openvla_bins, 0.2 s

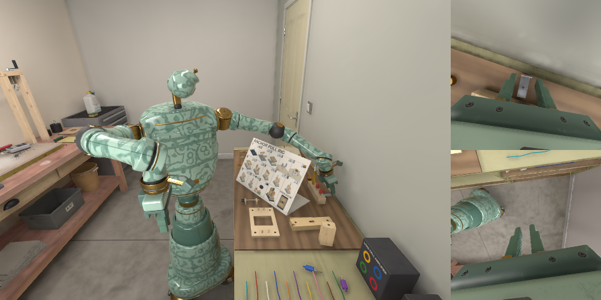R -165 204 570, 5 91 41, 8 41 -91, 17. L 590 217 1172, 40 79 46, 8 47 -88, 40. Base. Camera 765, -5 -91 -41

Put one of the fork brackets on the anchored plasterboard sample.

128 128 128 128 128 128 39 130 134 131 128 128 128 92 128 128 128
